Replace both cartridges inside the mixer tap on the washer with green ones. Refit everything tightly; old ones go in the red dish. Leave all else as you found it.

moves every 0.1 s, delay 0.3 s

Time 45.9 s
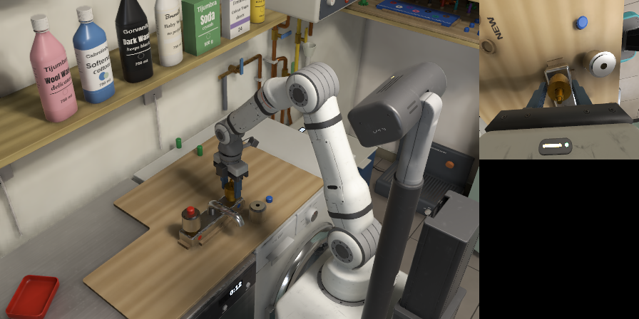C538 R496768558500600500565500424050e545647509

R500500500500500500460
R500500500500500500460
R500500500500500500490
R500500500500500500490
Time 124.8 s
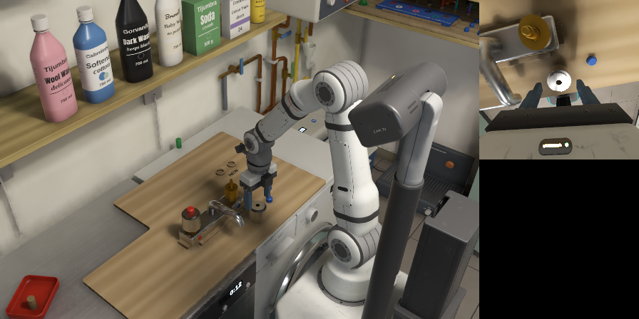C538 R516767545500600500572500569069e558640498

R500520500
R500522500
R500519500
R500513500
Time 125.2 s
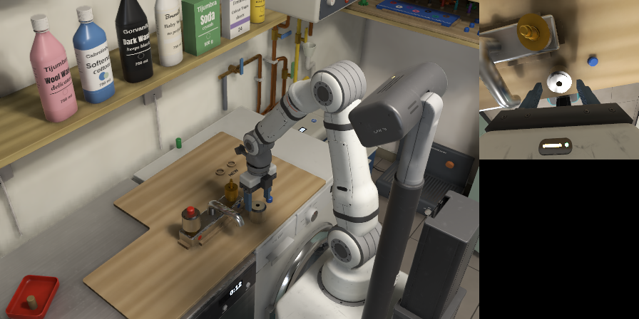C538 R516769545500600500572500569069e557641499

R501506499
hold
R500500500
R500500500500500500460
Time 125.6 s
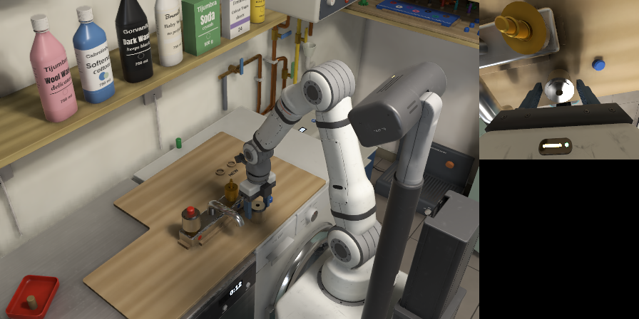C538 R516777546500600500572500569069e552643504

R500500500500500500460
R500499500500500500460
R500499500500500500460
R500500500500500500490
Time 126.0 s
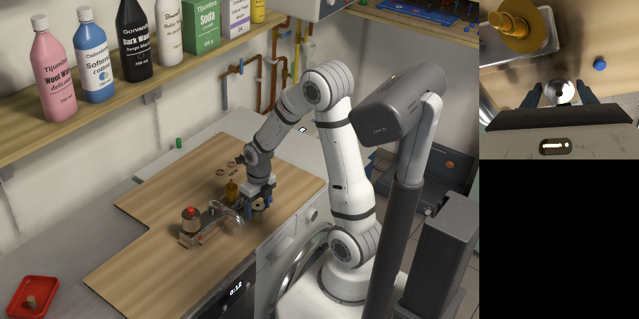C538 R516778545500600500572500569066e552643505

R500500500500500500490
R500500500500500500490
hold
hold
hold
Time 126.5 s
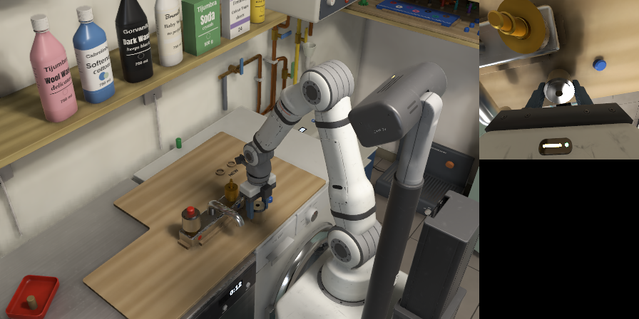C538 R516778545500600500572500569053e552643505

hold
R500492500
R500483500
R499474500500496500500
R498468501500491500500
R494458504500489500500
R490450507500489500500
R482449511500489500500
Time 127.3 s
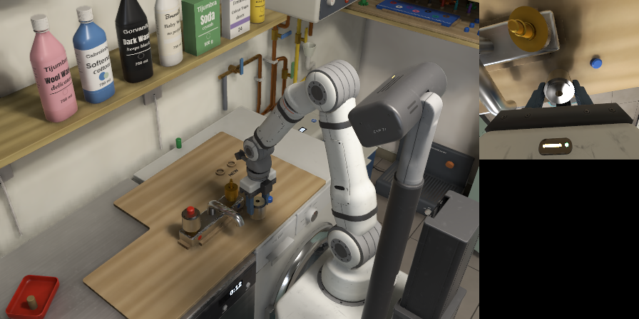C538 R516772545500600500571500570053e555642501

R474453516500488500500
R466465521500488500500
R463478522500489500500
R469496519500489500500
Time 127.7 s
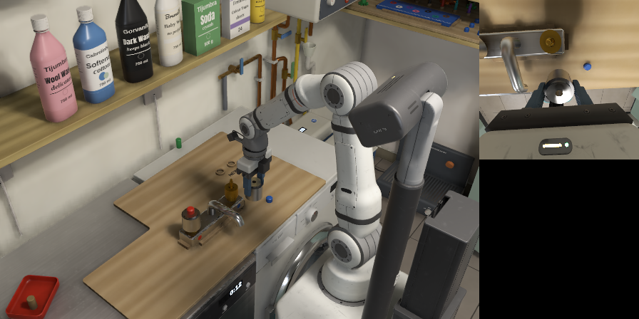C538 R512753548500600500559500581053e562639493

R478509513500490500500
R490517506500493500500
R496518502
R500518500
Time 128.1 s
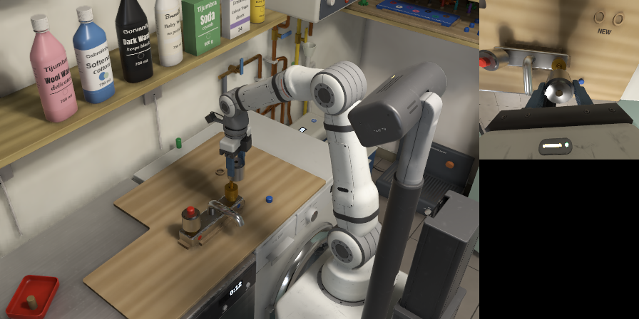C538 R499743556500600500545500589053e556641498

R501516500
R501514500
R501510500
R500505500
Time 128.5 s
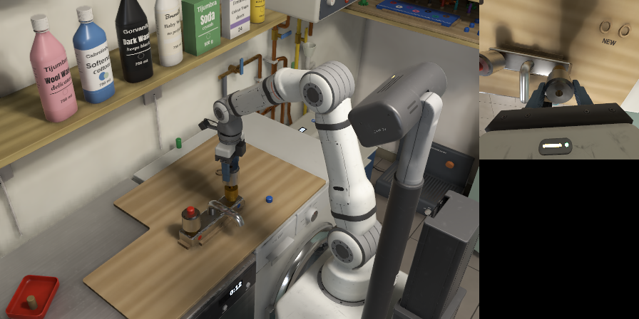C538 R496751557501600500540500592053e551643502

hold
hold
hold
R500501500500501501500
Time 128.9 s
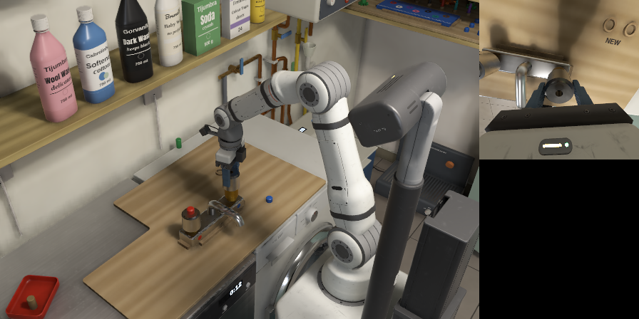C538 R496755558500600500540500592053e550644503

R500503500500503501500
R501505500500504500500
R500506500500504500500
R500506499500505500500
R500506499500505500500
R500505500500505500500
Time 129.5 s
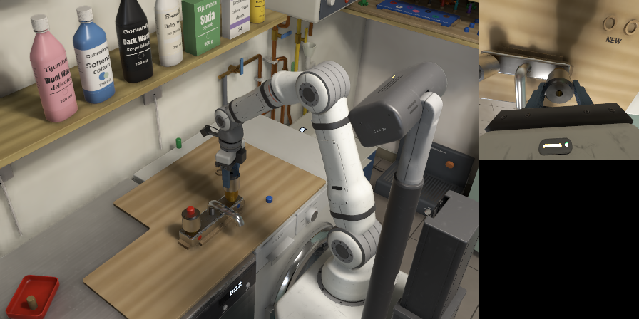C538 R496756558500600500543500590053e550644504

R500506500500505500500
R500505500500505500500
R500505500500504500500
R500506500500504500500
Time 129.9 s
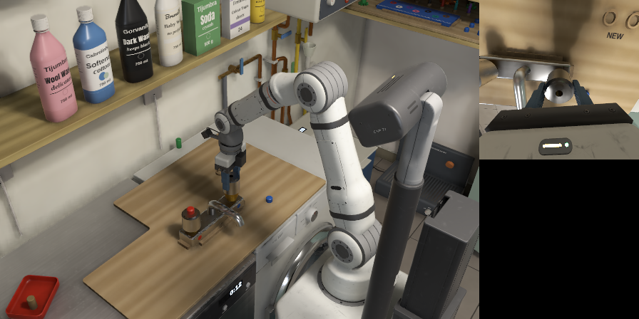C538 R496759557500600500549500587053e549644505

R500508500500505500500
R500511500500505500500
R500512500500505500500
R500512500500505499500
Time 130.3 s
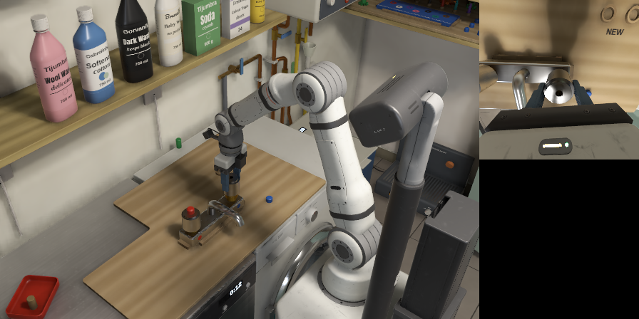C538 R496760557500600500554500584053e548645505

R500511500499505499500
R500511500499504500500
R500511500500504500500
R500511500500505500500
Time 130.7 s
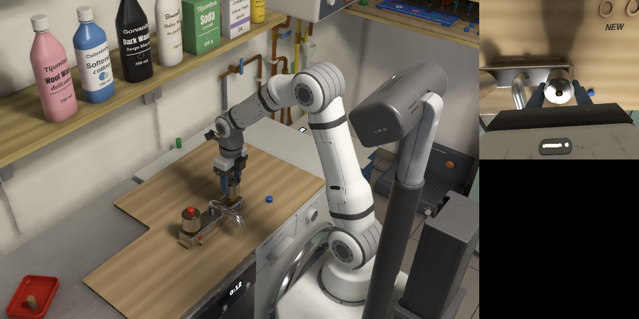C538 R496762557499600501560500580053e547645506

R500512500500505500500
R500514500500505500500
R499501501500500500500
R500501501499499499500
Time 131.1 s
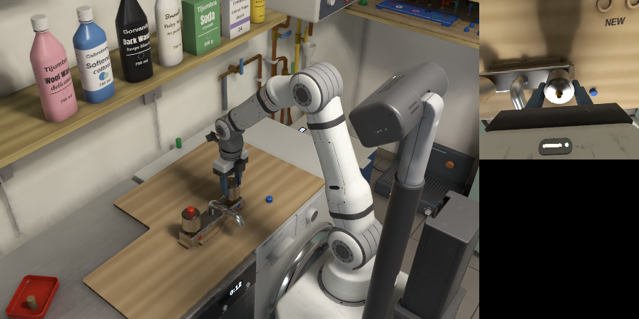C538 R496764557500600500565500576053e546646507

hold
hold
hold
hold
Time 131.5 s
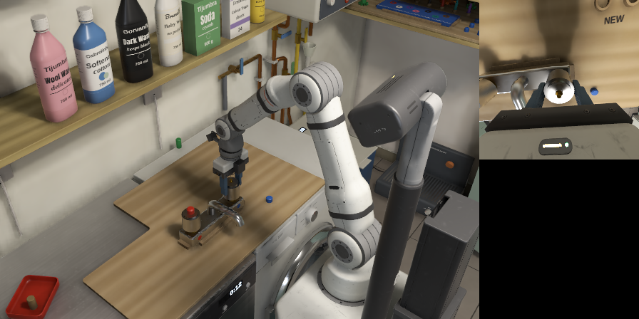C538 R496764557500600500566500575053e547646507

R500500500
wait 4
R500500500500500500513
hold
hold
hold
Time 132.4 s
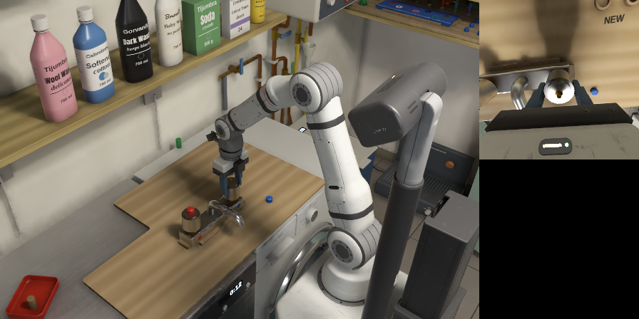C538 R496764557500600500566500575053e546646507

R500498500
R500494500500501500500
R500488500
R500482500500501500500
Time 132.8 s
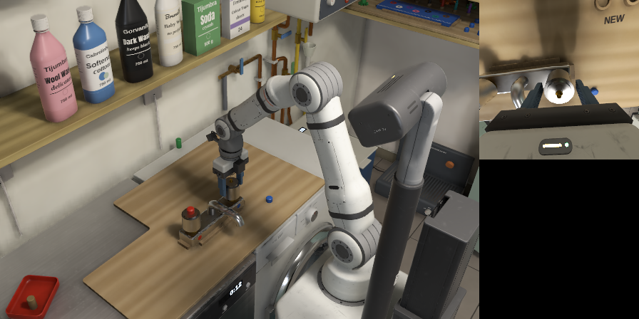C538 R496764557500600500566500575066e546646507

R500478500
R501477500
R505479499500501500470
R513484498500502500500
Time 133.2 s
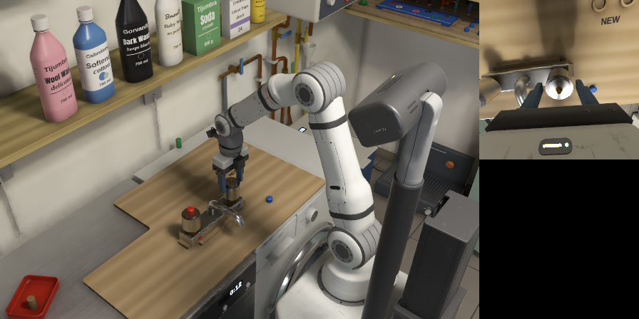C538 R496760557500600500567500574066e548645505

R526491498500503500500
R538500500500504500500
R544510504500504500500
R544518509500504499500
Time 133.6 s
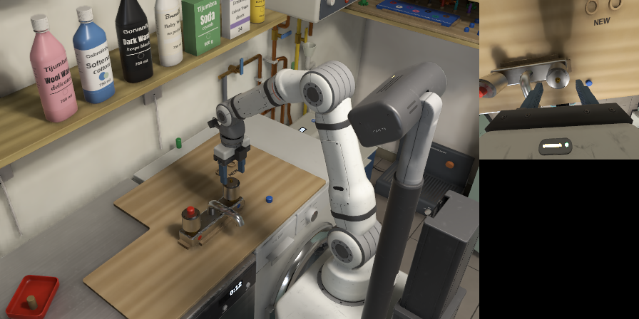C538 R498752557500600500568500573066e553642501

R539526513500503499500
R533532515500503500500
R525536514500503500500
R517538512500504499500
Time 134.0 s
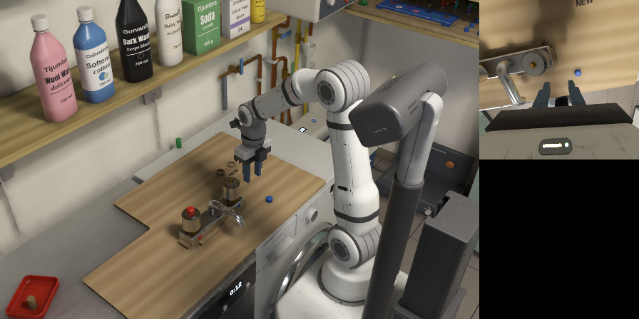C538 R514754559499600500572500569036e560640499

R510534508500504499500
R505527504500504500500
R502517501
R501508500
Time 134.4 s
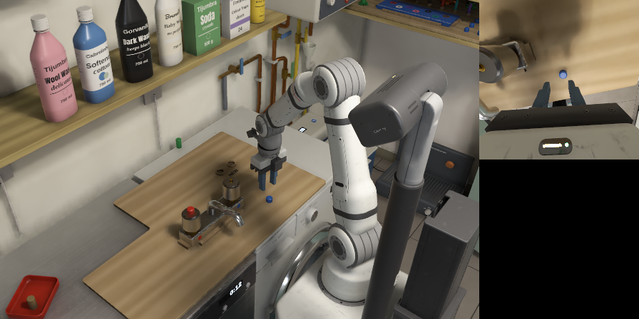C538 R525768564500600500575500566036e558643509

hold
hold
hold
hold
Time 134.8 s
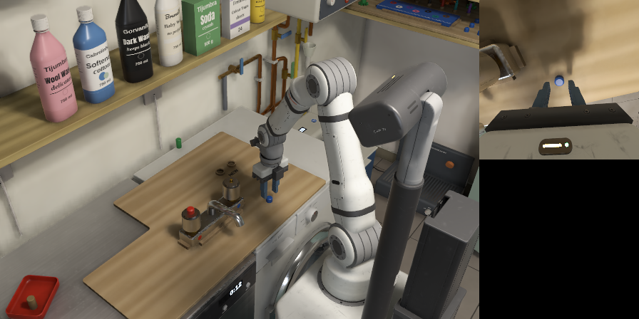C538 R526777566500600500578501563036e555646514

R500504500
R500509501500498500500
R500513501
R500514500
R500511499
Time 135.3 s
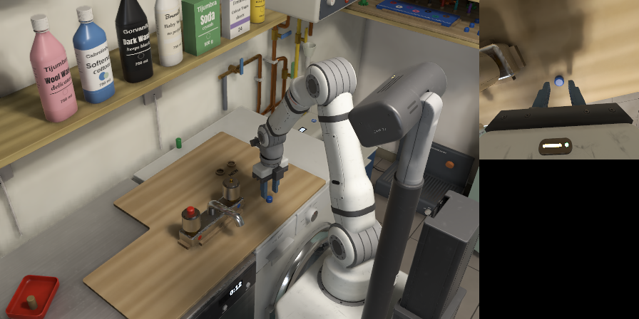C538 R527777566500600500578500563036e555646515

R500507500
hold
hold
R500499500501500500464
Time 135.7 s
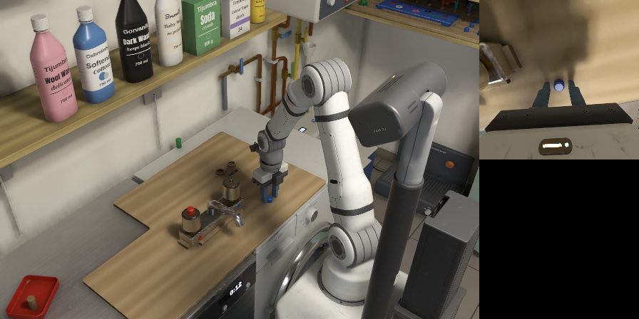C538 R527782566500600500576500565036e553648518

hold
hold
hold
hold
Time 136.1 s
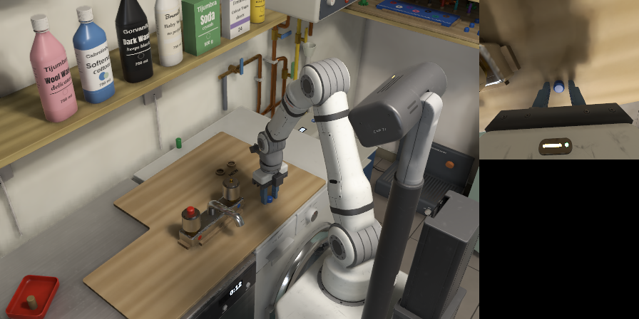C538 R527783566500600500576500565036e553648519

hold
hold
hold
R500493500
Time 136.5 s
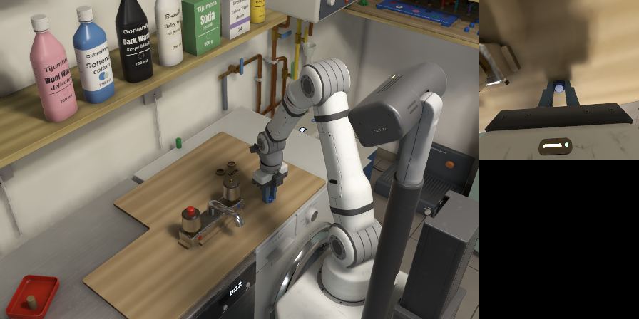C538 R526783566500600500576500565021e553648519

R500484500
R499476499
R497472499
R491466498
R485460496
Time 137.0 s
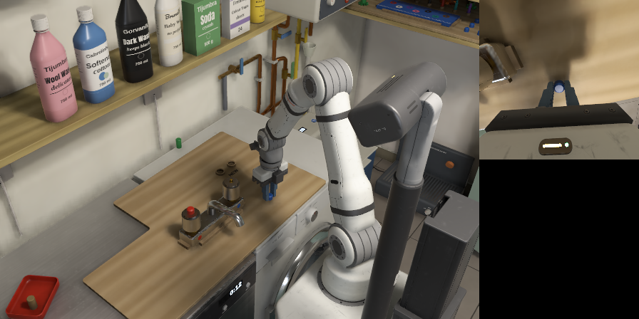C538 R526779566500600501576500565021e554647517

R478458494
R472461493
R465467492
R461472490
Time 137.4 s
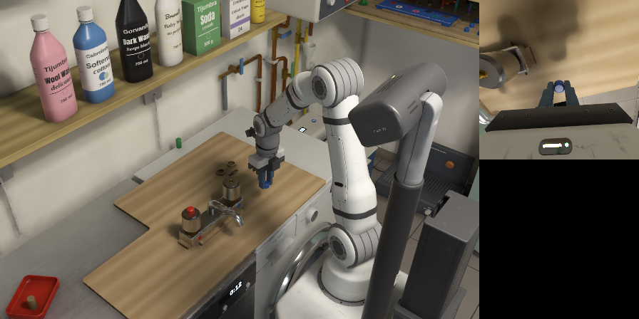C538 R522764565500600501576500565021e558643508

R459479489
R461487489
R468498492
R478506495
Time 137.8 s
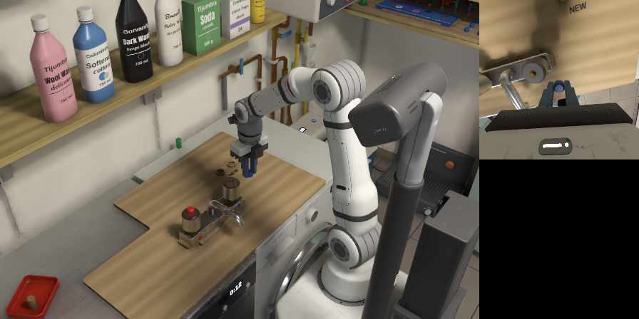C538 R508751561500600501576500565021e557641501

R489509497
R496507499
hold
R501501500
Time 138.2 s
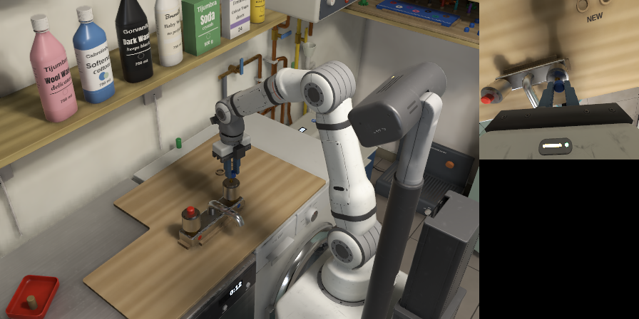C538 R496751558500600500576500565021e552642501

hold
hold
hold
R500501500
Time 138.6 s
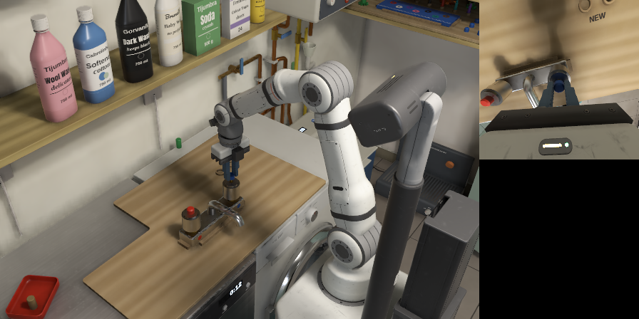C538 R496752558500600500576500565021e551643502

R500503500
R500505500500499500500
R500506500
R500506500
R500506500
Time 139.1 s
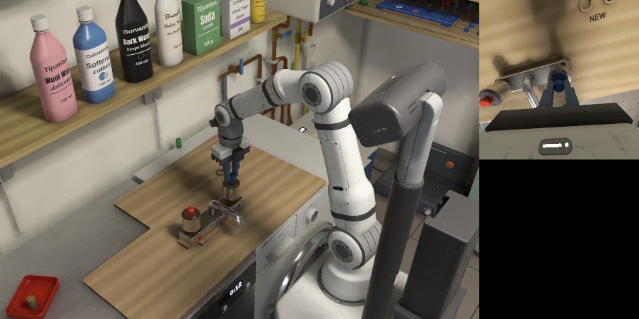C538 R496753557500600500576500565021e551643502

R500506500
R500505500
R500507500
R500509500
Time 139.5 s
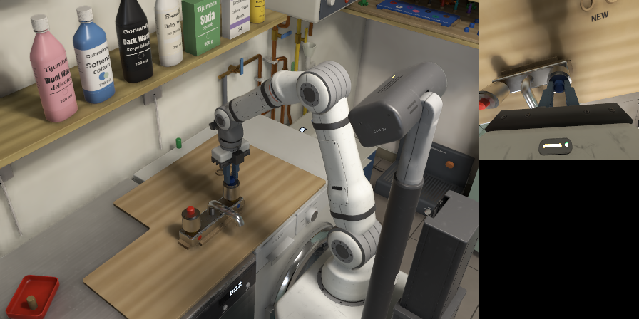C538 R496755558500600500576500565021e550643503

R500512500
R500514500499500499500
R501516500
R501517500
